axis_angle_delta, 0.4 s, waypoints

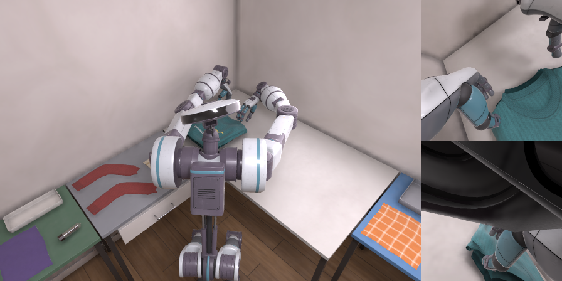R 774 -151 93, -40 35 -85, -62 57 53, 56, tips 22 20 153, 30 96 155, 6 96 154. L 935 15 94, -40 36 -84, -63 57 54, 51, tips 21 -22 153, 30 -94 154, 6 -94 154. Base. Camera -788 -133 1292, 74 10 -66, 9 -99 -5

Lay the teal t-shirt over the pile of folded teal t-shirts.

right position: -1.5 1.5 -3.3; gripper: 5.6; thumb: 0.0 0.0 0.0; index: 0.0 0.0 0.0; middle: 0.0 0.0 0.0
left position: -1.4 1.3 -4.7; rotation: 0.38 0.92 0.07 0.2; gripper: 5.2; thumb: 0.0 0.0 0.0; index: 0.0 0.1 0.0
base: 0.0 0.0 0.0
